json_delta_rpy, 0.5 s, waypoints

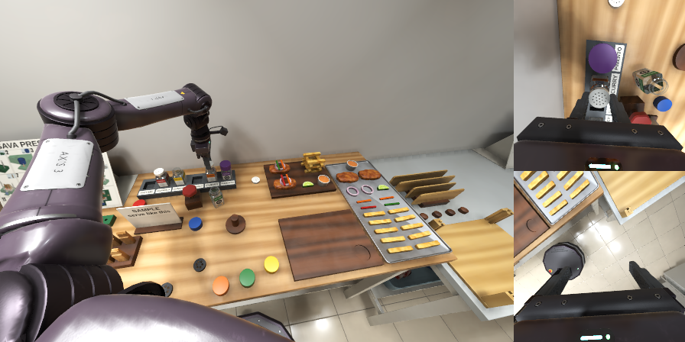R 362 -506 269, 0 0 -100, 0 -100 0, 110. L 576 413 126, 0 0 -100, -88 -48 0, 38. Base. Head 20 44. Camera 132 28 620, 67 25 -70, 34 -94 0

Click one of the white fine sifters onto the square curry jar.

{"right": {"position": {"x": -0.6, "y": -0.4, "z": 0.0}, "rotation": {"roll": 0.1, "pitch": 0.0, "yaw": 0.0}}, "left": {"position": {"x": -1.0, "y": -0.5, "z": -20.9}, "grip": 0.19}}
